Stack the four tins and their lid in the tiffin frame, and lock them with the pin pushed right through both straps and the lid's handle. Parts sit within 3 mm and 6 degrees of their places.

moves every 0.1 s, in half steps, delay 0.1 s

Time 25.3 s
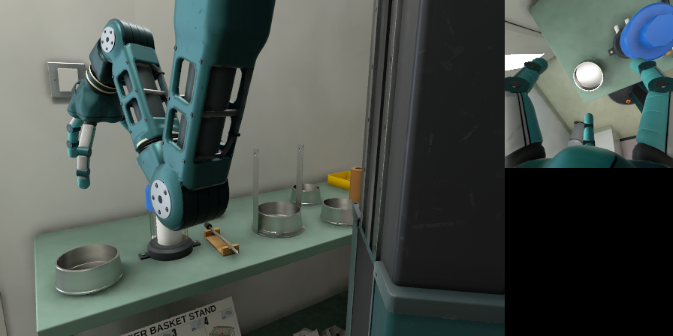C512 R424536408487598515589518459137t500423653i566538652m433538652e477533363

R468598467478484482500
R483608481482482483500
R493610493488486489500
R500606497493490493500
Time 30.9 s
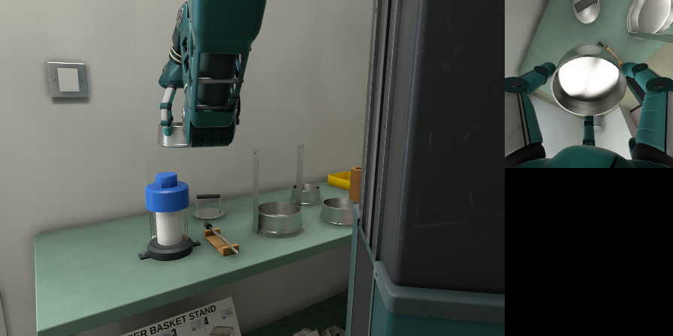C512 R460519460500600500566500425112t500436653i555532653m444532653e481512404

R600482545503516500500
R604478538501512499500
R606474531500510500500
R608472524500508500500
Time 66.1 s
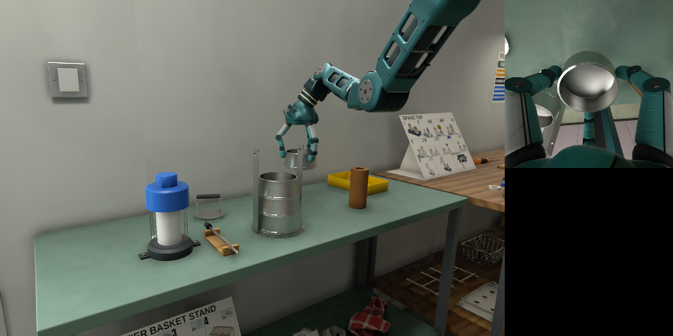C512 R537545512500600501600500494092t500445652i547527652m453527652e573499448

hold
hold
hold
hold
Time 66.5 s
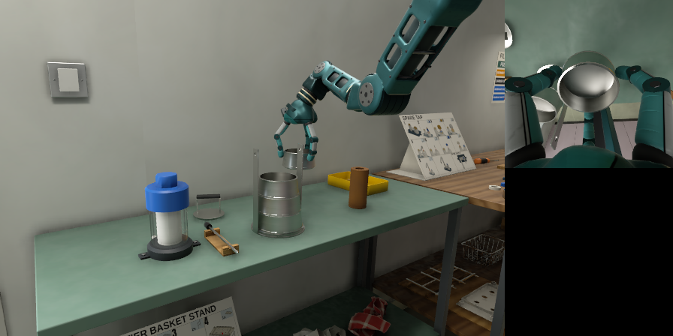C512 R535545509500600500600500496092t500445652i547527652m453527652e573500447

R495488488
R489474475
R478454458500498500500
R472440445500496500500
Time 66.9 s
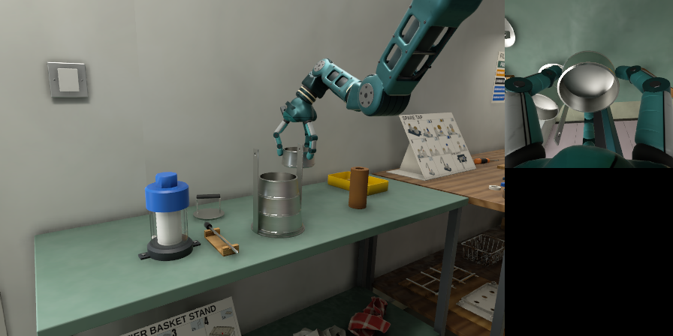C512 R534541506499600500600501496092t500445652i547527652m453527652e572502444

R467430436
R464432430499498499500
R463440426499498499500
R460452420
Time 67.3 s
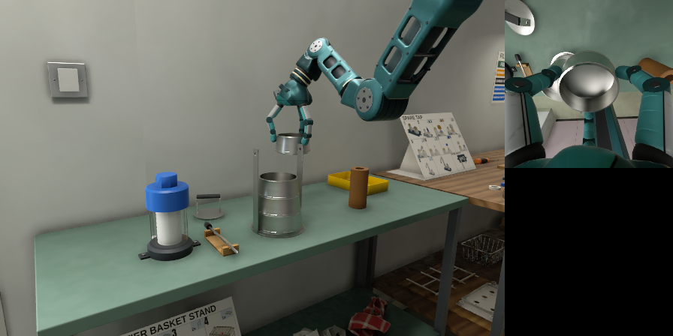C512 R527528493500600501600500498092t500445652i547527652m453527652e568504440

R463476420499496501500
R466502423499492501500
R474532435499490499500
R480552451499492499500
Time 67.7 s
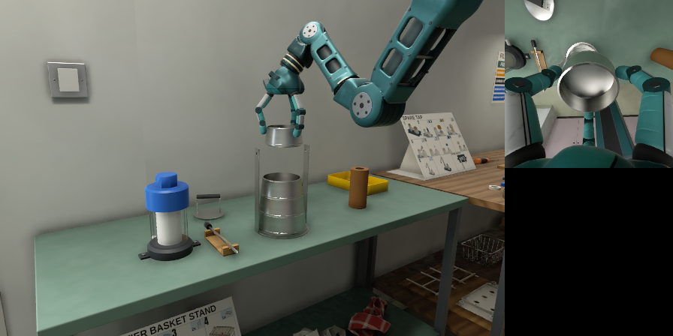C512 R519525477499600500600501502092t500445652i547527652m453527652e566508431

R489564472
R495564488499498501500
R500554497
R500538500
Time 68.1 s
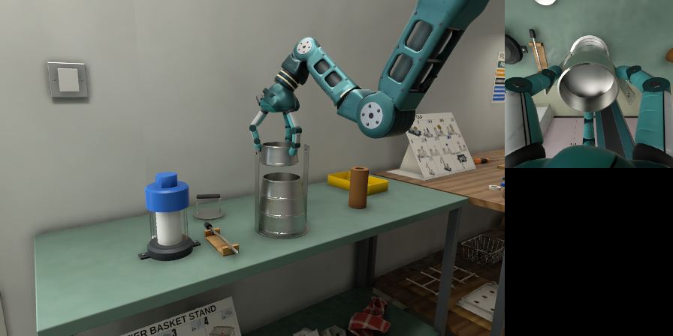C512 R517537472500600500600500505092t500445652i547527652m453527652e569511425

R500520500
hold
hold
Ri489492499m511492499
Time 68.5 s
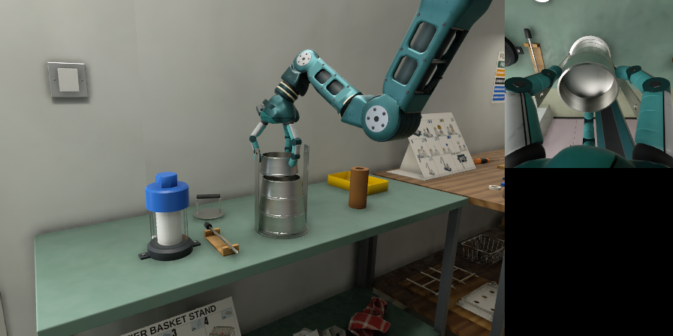C512 R517541472500600500600500505092t500445652i547527652m453527652e569512424

Ri489492499m511492499
Ri489492499m511492499
Ri489492499m511492499
Ri489492499m511492499
R501500499i489492499m511492499
R507500493i489492499m511492499
R512500486i489492499m511492499
R517500482i489492499m511492499
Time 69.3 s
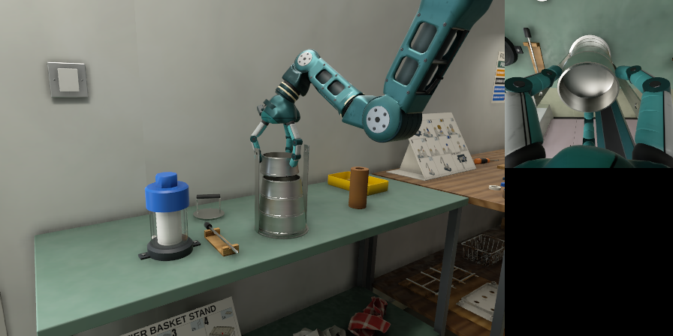C512 R518541471500600500600500505092t500445652i547527652m453527652e570512423

R515498484i489492499m511492499
R510500491i489492499m511492499
Ri489492499m511492499
Ri489492499m511492499
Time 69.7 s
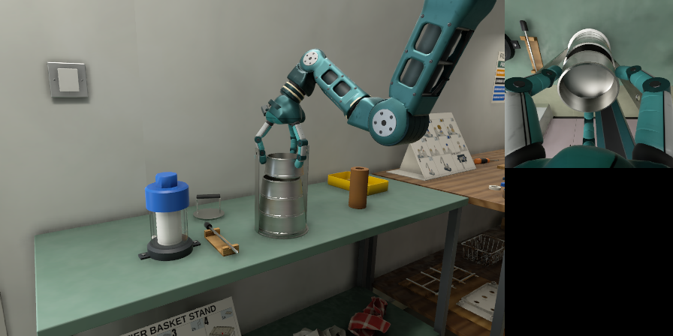C512 R521541468500600500600500505092t500445652i547527652m453527652e572514421

Ri489492499m511492499
R500498500i489492499m511492499
Ri489492499m511492499
R498498504501500501500i489492499m511492499
R492498512i489492499m511492499
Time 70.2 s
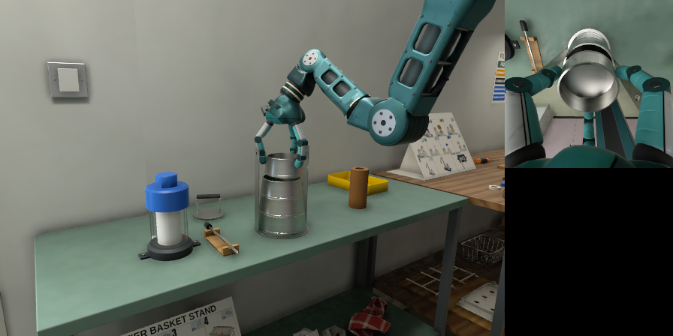C512 R521541468500600500600500505092t500445652i547527652m453527652e572513421

R491500516i489492499m511492499
Ri489492499m511492499
Ri489492499m511492499
Ri489492499m511492499
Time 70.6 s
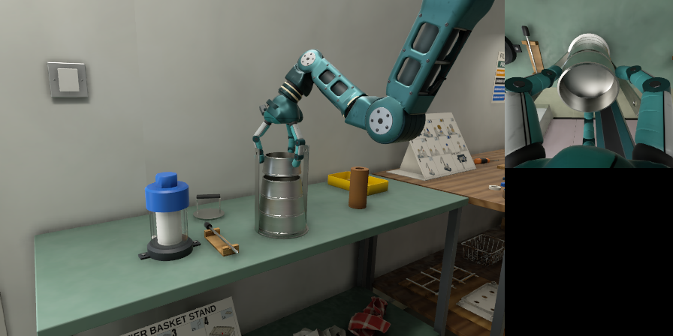C512 R519541471499600500600501505092t500445652i547527652m453527652e571513423

Ri489492499m511492499
Ri489492499m511492499
Ri489492499m511492499
R499506499i489491499m511492499
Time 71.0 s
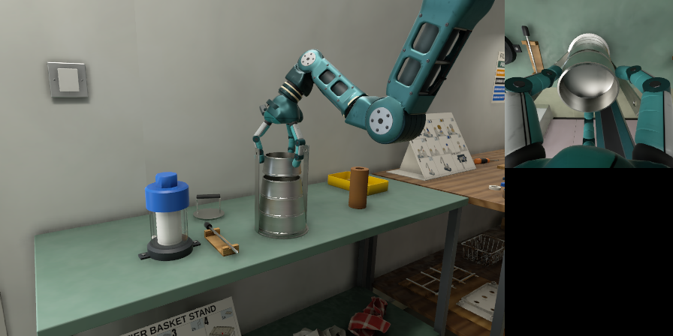C512 R519541471499600500600501505092t500445652i547527652m453527652e571513422

R500510497i489491499m511492499
R502514496i489491499m511492499
R501514499i489491499m511492499
R500512500i489491499m511492499
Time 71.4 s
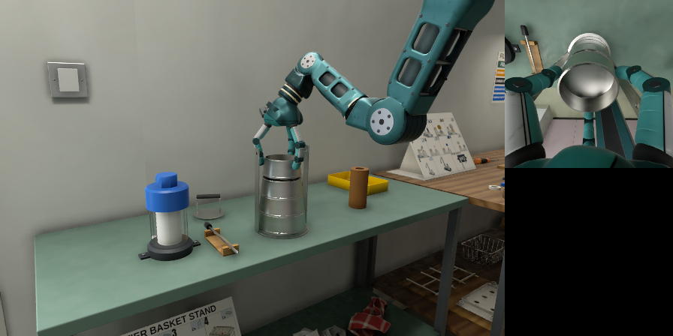C512 R519543470499600500600501505092t500445652i547527652m453527652e572513421

R500508500t500506500i492493500m508494500
Rt500502500i497498500m503498500
Rt500499500i501500500m499500500
Rt500499500i501501500m499501500
Rt500498500i502501500m498501500
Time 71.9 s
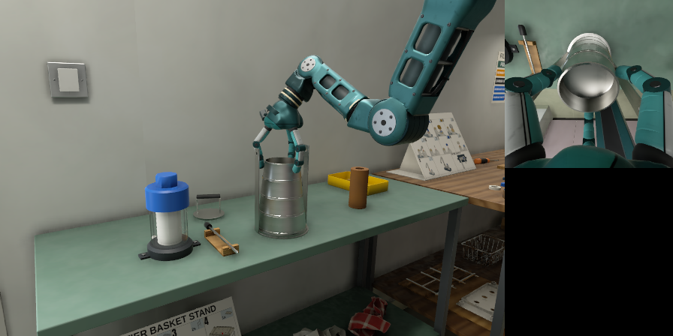C512 R519545470499600500600501505095t500444653i548528652m452528652e572513421

Rt500498500i502501500m498501500
Rt500494500i505503500m495503500
Rt500496500
hold
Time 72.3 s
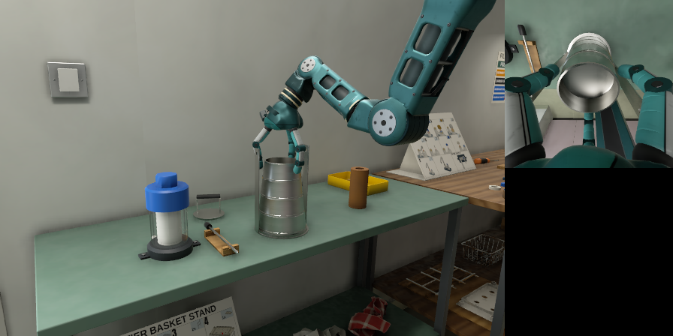C512 R519545470499600500600501505103t500439653i551530652m449530652e572513421

hold
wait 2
R500482500
R499466501t500506500i497499500m503499500
R491460505503500503500t500511500i493496500m507496500
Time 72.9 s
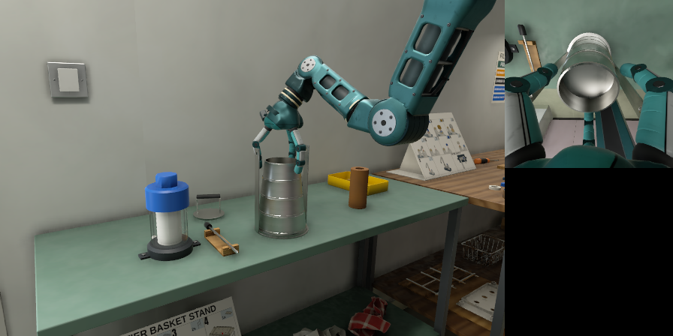C512 R519543470499600500600501505106t500439653i553531652m447531652e571513422

R480462510505502506500t500513500i489494500m511494500
R456456520512504513500t500508500i489494500m511494500
R437448532517506522500i490494500m510494500
R426446537521508527500t500506500i490494500m510494500
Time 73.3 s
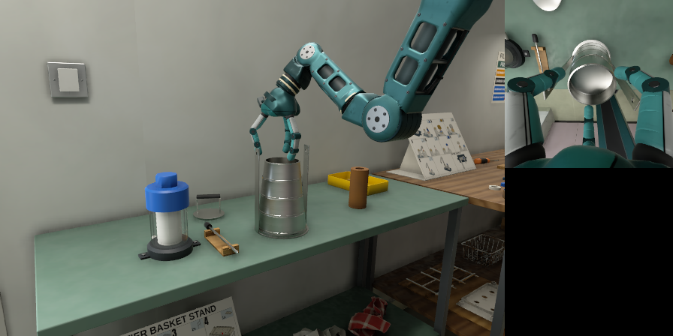C512 R513534473492599506600507504081t500452653i542524652m458524652e568511425

R424446538524508530500t500511500i490494500m510494500
R426448537525508531500t500512500i490494500m510494500
R429450537524508532500t500511500i496497500m504497500
R434456535522508531500t500506500i496498500m504498500
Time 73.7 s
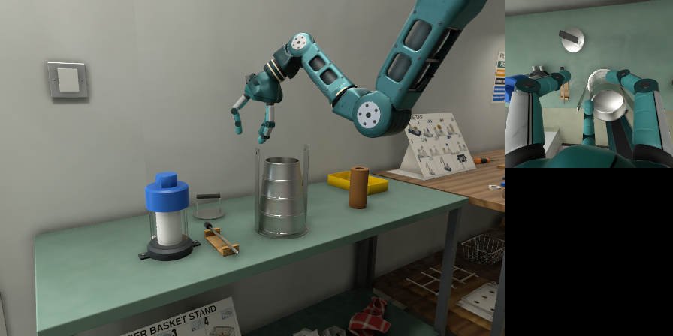C512 R499524481476595521597525501059t500461653i532519653m468519653e565510426

R440462532522508531500t500503499i496498499m504498499
R447466528521508532500t500505498i491495498m509495498
R456472523521508532500t500501500i499500500m501500500
R467480517515512529500t500499501
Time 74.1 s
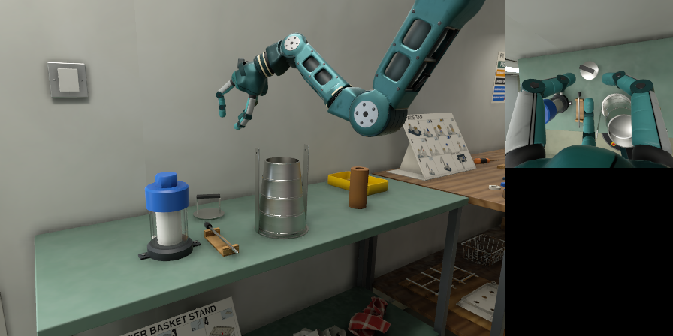C512 R486515488458583537589545501045t500468652i526515652m474515652e563510425

R472488511506514522500
R475492509490514507500
R475494509478512490500
R475496509471510480500
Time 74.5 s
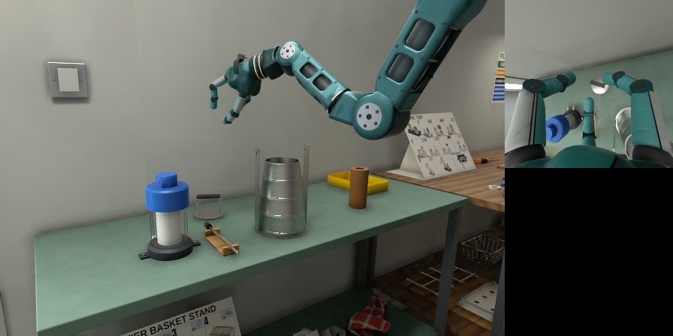C512 R480512491451575544582557495047t500468653i528516652m472516652e563510423

R475498509472510474500
R475498509472510474500
R475498509472510474500
R475502509472508474500
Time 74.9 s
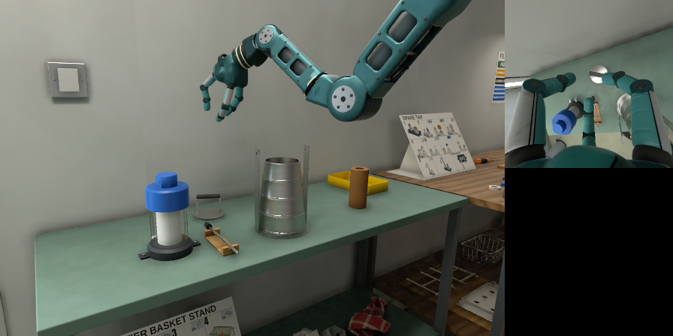C512 R475512493466589530589541479048t500468653i528516652m472516652e551501432

R474508510473508473500
R474516510475508472500
R474526510476508473500
R478538509480508478500
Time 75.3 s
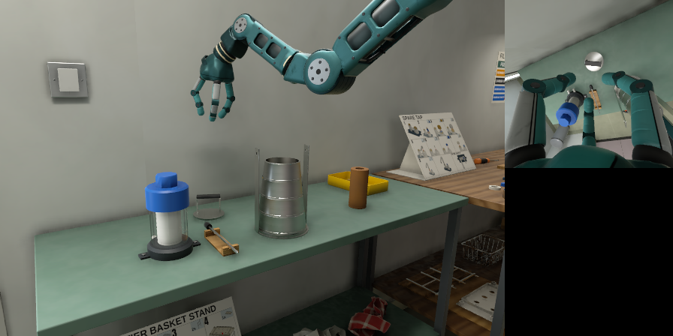C512 R470515495488599511593515466048t500468653i528516652m472516652e537483442

R484548506484506482500
R491550502489504488500
R496544501
R500526500499500499500
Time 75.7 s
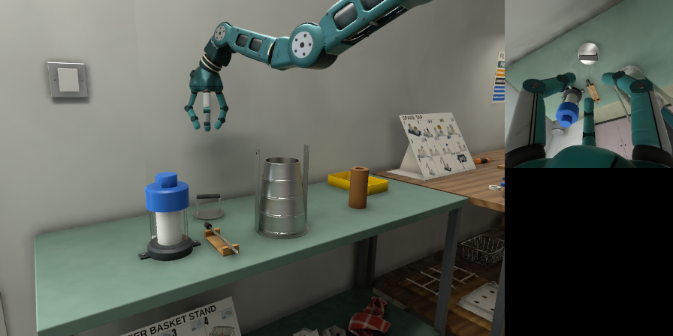C512 R467524495500600500593500462048t500468653i528516652m472516652e533474445

R500510500
hold
hold
R500502500
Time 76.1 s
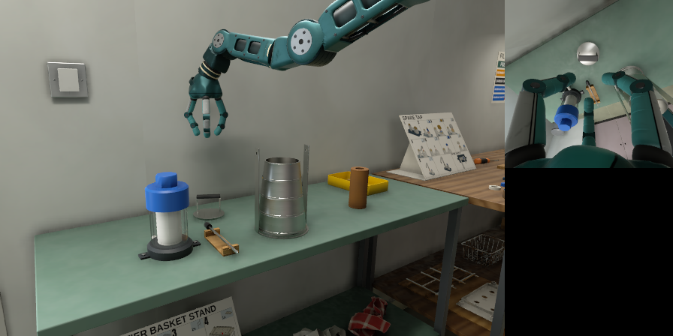C512 R467526496500600500593500462048t500468653i528516652m472516652e532474445

R501508499e501512499
R501518499e501522499
R500530500e501534499
R499542501e500542500
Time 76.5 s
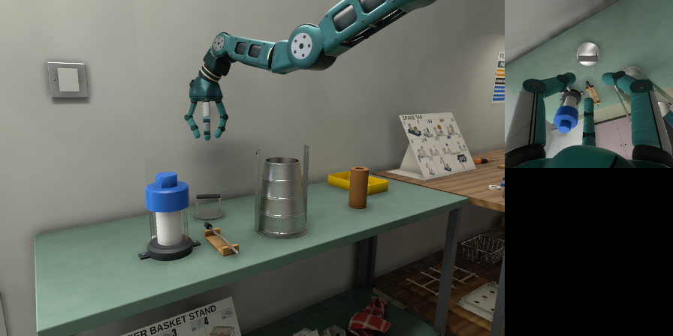C512 R467529495500600500593500462048t500468653i528516652m472516652e533476445

R500554500e501550499
R500560500e501550499
R500556500e501548499
R500548500e500548500
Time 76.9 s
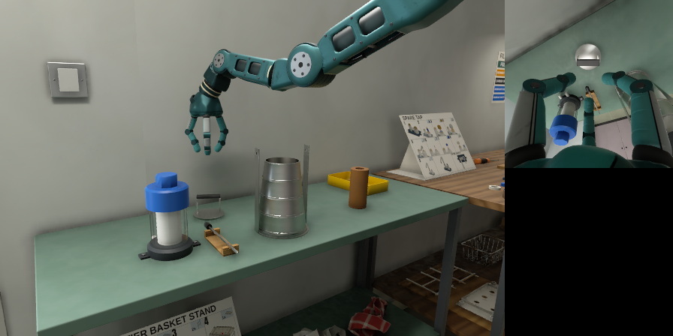C512 R467540495500600500593500462048t500468653i528516652m472516652e533485445

R500542500e500548500
R500546500e501548499
R500548500e501548499
R500548500e500548500
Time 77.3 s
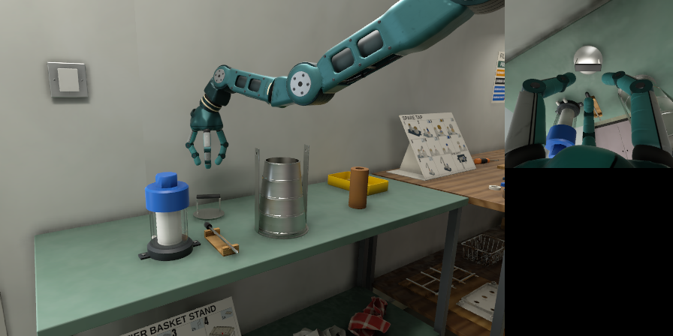C512 R467550495500600500593500462048t500468653i528516652m472516652e533495445

R500546500e500548500
R500546500e500548500
R500546500e500548500
R500544500e500548500
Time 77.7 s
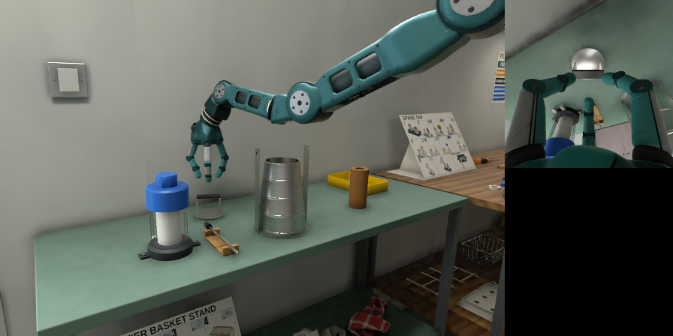C512 R467559495500600500593500462048t500468653i528516652m472516652e533505445

R500538500e500546500
R500526500e500536500
hold
hold
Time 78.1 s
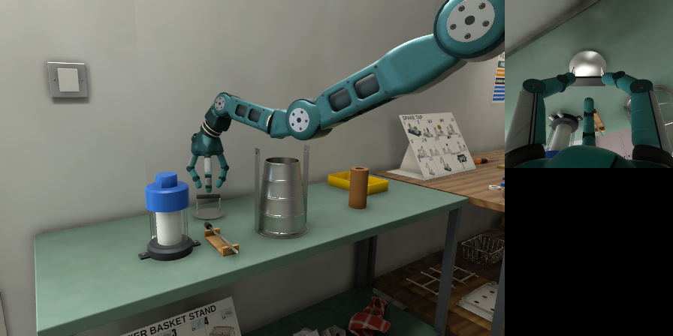C512 R467566496500600500593500462048t500468653i528516652m472516652e533514445

hold
hold
hold
R497512500t500502500i498499500m502499500
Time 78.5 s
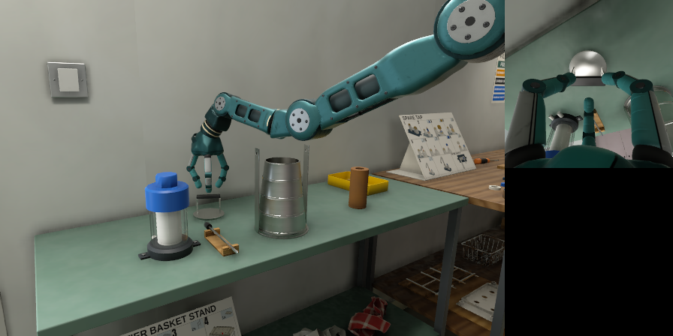C512 R467566495500600500593500462048t500468653i528516652m472516652e533514445

R496522501t500506498i494496498m506496498
R497528500t500502500i498499500m502499500
R499528501t500499500i501500500m499500500
R500526500
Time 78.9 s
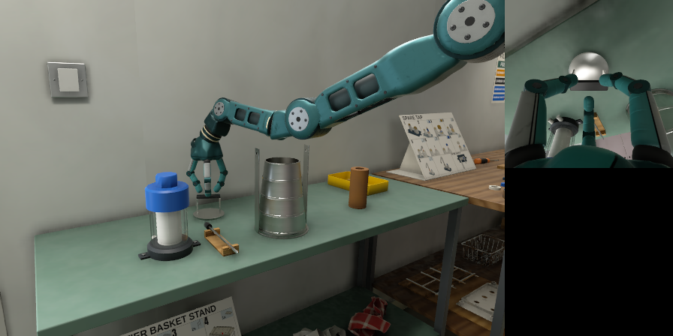C512 R466570496500600500593500462040t500471652i524514652m476514652e532513445

R500522500i502501501m498501501
hold
R500506500
hold
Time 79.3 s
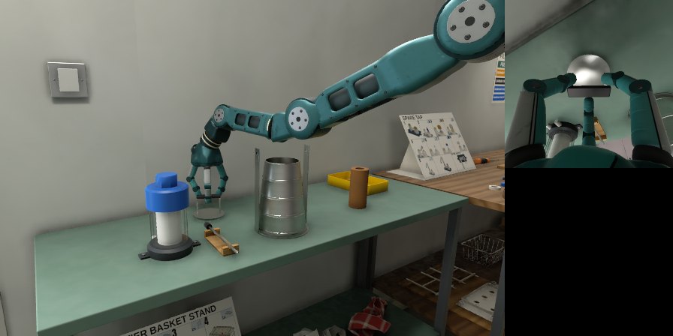C512 R466574496500600500593500462046t500469652i527516653m473516653e532513445

R500500500t500505500i495497500m505497500
hold
Rt500505500i495497500m505497500
Rt500505500i495497500m505497500
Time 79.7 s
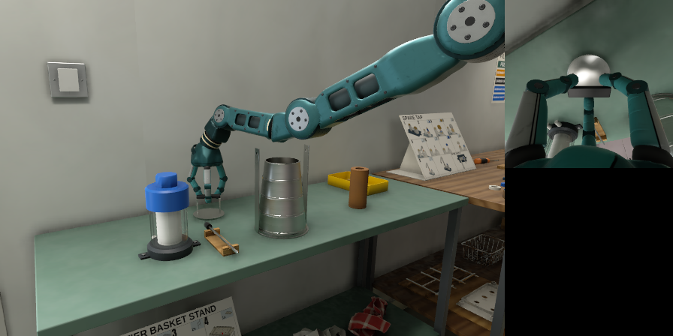C512 R466574496500600500593500462036t500474652i522513653m477513653e532513445

Rt500505500i495497500m505497500
Rt500505500i495497500m505497500
Rt500505500i499499499m501500499
Rt500505500i500500499
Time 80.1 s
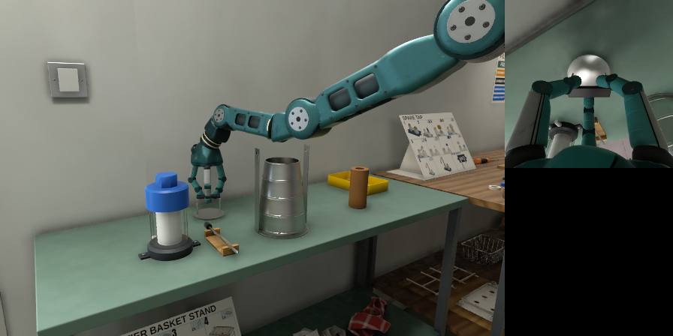C512 R466574496500600500593500462028t500478653i519511653m480511654e532513445

Rt500501500i497499499m504498499
Rt500503498i493496498m509495497
Rt500504498i491495497m512493496
Rt500505498
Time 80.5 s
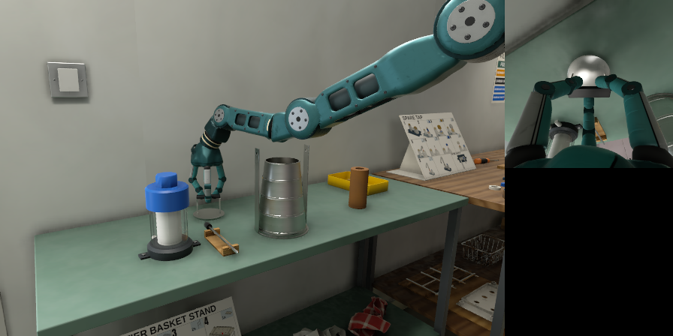C512 R466574496500600500593500462025t500480652i517510652m480511653e532513445

Rm510495496
Rt500504498i494497497
hold
Ri494497497
hold
R500496500
R500488500i494498498e501490499
